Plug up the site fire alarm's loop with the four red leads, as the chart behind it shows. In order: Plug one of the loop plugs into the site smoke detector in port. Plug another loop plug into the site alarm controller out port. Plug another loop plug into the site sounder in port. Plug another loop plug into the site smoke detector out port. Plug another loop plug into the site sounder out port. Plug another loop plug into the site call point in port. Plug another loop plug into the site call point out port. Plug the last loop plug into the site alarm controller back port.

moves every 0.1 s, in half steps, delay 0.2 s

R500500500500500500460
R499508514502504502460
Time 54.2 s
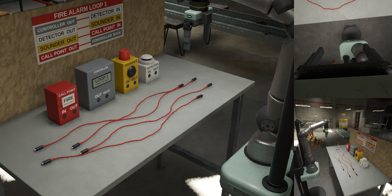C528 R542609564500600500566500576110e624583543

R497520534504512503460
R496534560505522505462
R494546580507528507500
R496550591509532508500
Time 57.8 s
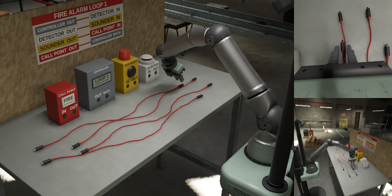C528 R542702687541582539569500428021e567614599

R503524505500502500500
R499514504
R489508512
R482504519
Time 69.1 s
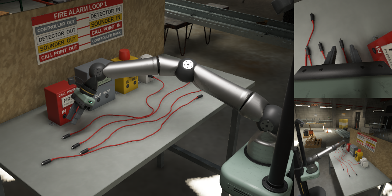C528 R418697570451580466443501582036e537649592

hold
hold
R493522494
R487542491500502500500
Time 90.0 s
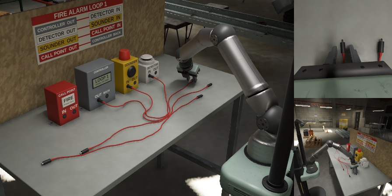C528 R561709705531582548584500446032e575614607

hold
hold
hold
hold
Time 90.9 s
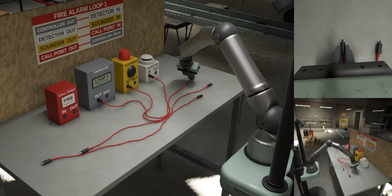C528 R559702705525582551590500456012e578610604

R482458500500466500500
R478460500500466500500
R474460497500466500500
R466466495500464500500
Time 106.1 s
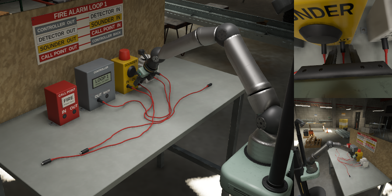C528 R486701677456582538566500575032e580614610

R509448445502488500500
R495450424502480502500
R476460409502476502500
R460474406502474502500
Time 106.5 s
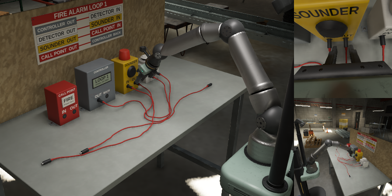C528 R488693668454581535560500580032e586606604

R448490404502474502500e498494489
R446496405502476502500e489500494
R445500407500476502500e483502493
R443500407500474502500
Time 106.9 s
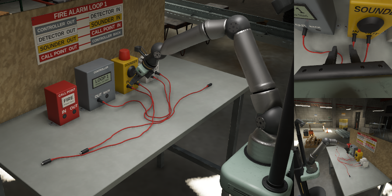C528 R477688644445580526542499591032e586603600

R443500407499474504500
R443498407501474504500
R443498407501474504500
R443500407500476502500
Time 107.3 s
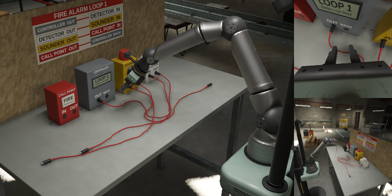C528 R466688626440579516526500597032e580605598

R445500407500476502500
R445500407501474504500
R445500407499474504500
R443500407499476504500
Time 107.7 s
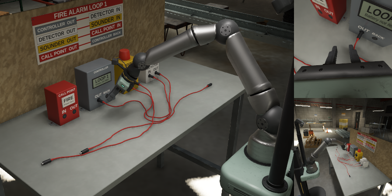C528 R453687606437577505507500600032e573608597

R446500405499476504500
R448498406499476504500e455536499
R447498408499476504500
R445500407499474504500
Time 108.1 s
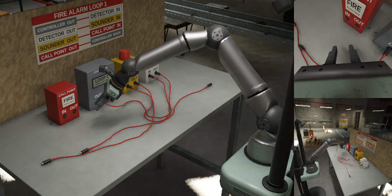C528 R441687585435576492488500599032e563615596

R446500405499474504500
R447500408499476504500
R448500406499476504500
R446502405497476504500
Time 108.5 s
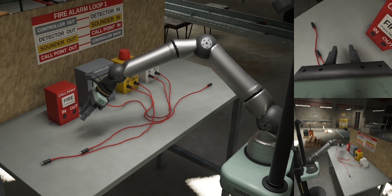C528 R427687562436574478467500594032e551625593

R447506408497474504500
R449514410500474502500
R449526410499476504500
R454536415497478504500
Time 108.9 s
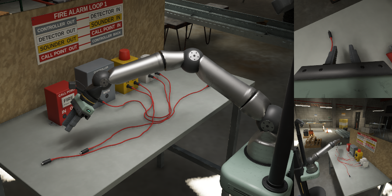C528 R417688544440572466451500587032e537639584

R467540440498482502500
R479538463500488502500
R489522483
R497506493
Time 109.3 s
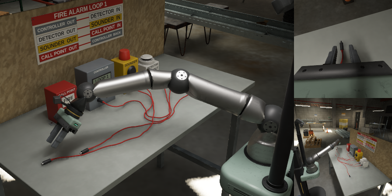C528 R408696528445571456438500579032e528654572

hold
hold
R495520497498498500500
R489540492
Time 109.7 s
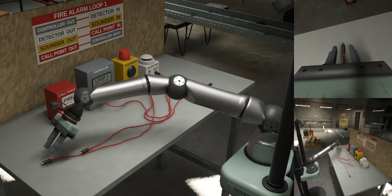C528 R407698527445571456437500578032e528654572

R490548490
R495538493
R496526499
R498518500
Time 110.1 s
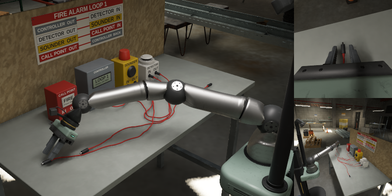C528 R405706525446571455437501577032e526660569

hold
R500502500
R500500500
R500500500502500500468
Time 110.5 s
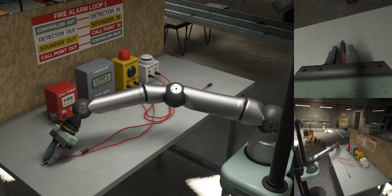C528 R405709525445571455437501577032e525662569

hold
hold
hold
hold
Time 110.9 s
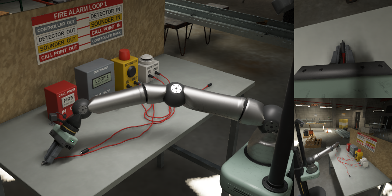C528 R405709525445571456437500577012e526661569

hold
R502482502498504500500
R503462507500510500500
R503446515500522500500e515448515
R504442521500532500500
R508444530500536500500
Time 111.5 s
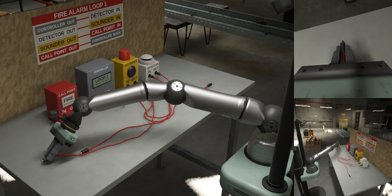C528 R405703526443571459441500581012e527655571

R512448539500538500500
R517458548500538500500
R520466553500538500500
R523474558500538498500
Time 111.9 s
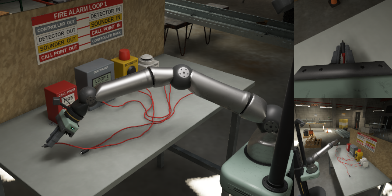C528 R407692533433570476466500594012e534637571

R525480560500538498500
R526490562500538500500
R526496562500538500500
R526500562500538500500
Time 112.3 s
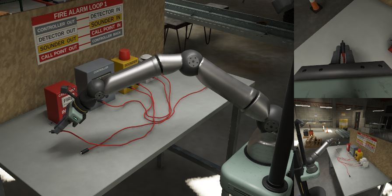C528 R413687546429571496494500600012e541623567

R526504562502538498500
R526508564502538498500
R524512564500538500500e506490479
R520520561500538500500
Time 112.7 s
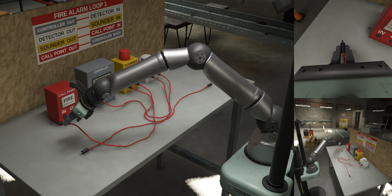C528 R419687560431571516523500597012e545617560

R517528558500538500500
R510538551500538500500
R505544546500536500500
R498544530500528500500
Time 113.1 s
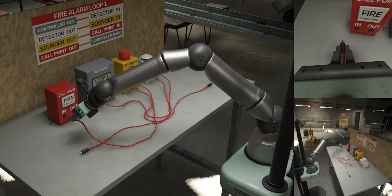C528 R423692574439571535550500587012e543619555

R496534518502518500500
R496518507502508500500
hold
R500500500
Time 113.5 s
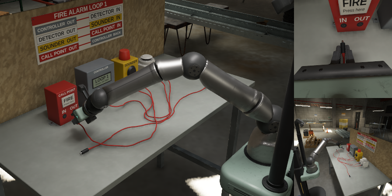C528 R423700580446570546565500576012e538625552

hold
R497500504
R487500516
R476500530
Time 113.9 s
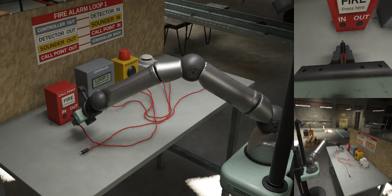C528 R422701580446570546565500576012e538625552

R469502534
R467500532500500500500
R473500523
R480500518
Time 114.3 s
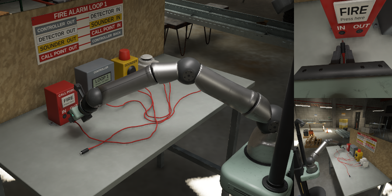C528 R416701587446571546565500576012e534632557

R485498511
R487500512
R487498512
R485498513
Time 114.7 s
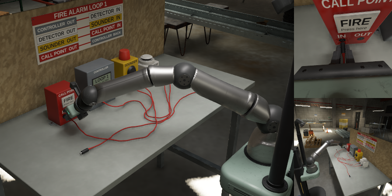C528 R413701590447571546565500576012e532637559

R483498515
R483500515
R487500512
hold
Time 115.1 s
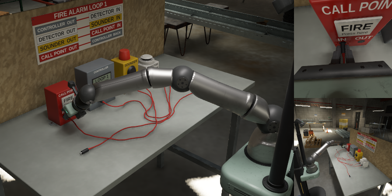C528 R411701591447572546566500576012e530641560

hold
R495500505
R500500500
R502500498
hold
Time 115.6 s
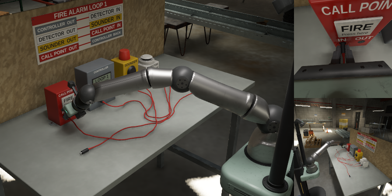C528 R411701591447571546565500576012e531639560

hold
R502500500500502500520
hold
hold
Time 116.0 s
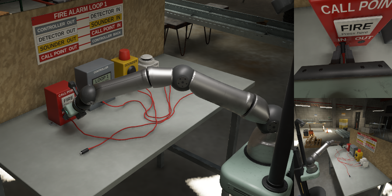C528 R411701591446570546565500576014e531639560

hold
hold
hold
R510484490500498500500
R518468481500494500500
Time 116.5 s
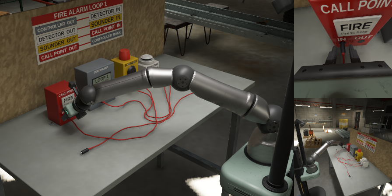C528 R412701591447570547566500575032e531639559

R519464477498482498500
R515474477497472495500
R515476475496468497500
R516478471498466498500
